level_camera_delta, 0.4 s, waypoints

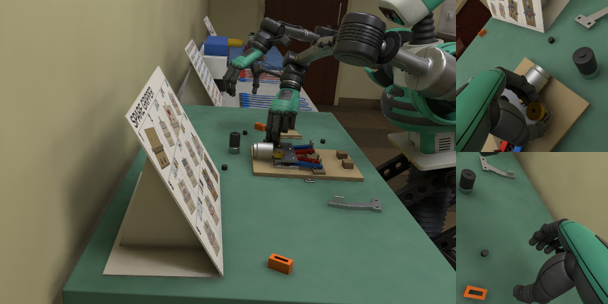R 68 319 1439, 0 100 1, -86 1 -50, 67, tips 15 6 125, 21 88 126, 4 88 126, -12 88 122, -28 90 109. L 153 392 1203, 0 100 0, 35 0 94, 32, tips 14 -23 124, 24 -70 126, 6 -71 125, -10 -41 66, -21 -39 60. Base. Camera 446, 2 35 94, 100 -5 0

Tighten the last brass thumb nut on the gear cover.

R501500500500500500499t500501500i500499500m500500500r500500500 L499501500500500500496t501497500i500505500m500503500r500500500l500500500 B500500500
